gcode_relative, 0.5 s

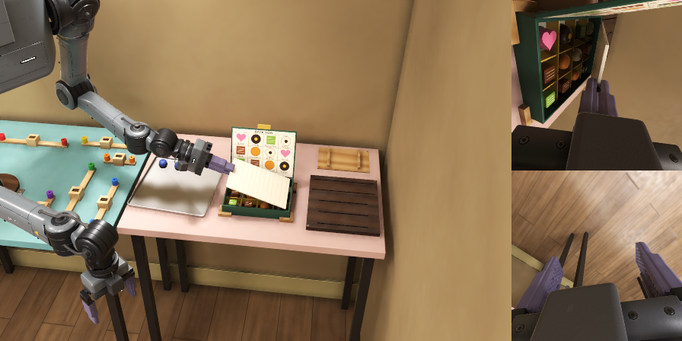R 575 -96 81, 0 0 -100, 0 -100 0, 94. L 430 426 105, 78 53 -34, 27 20 94, 3. Base. Camera 1387 -464 1131, -54 57 -62, 72 69 0

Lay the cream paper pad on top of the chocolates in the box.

T2 G91 G1 X-1.7 Y0.2 Z-27.1 A-4.2 B6.4 C0.3 S5.6
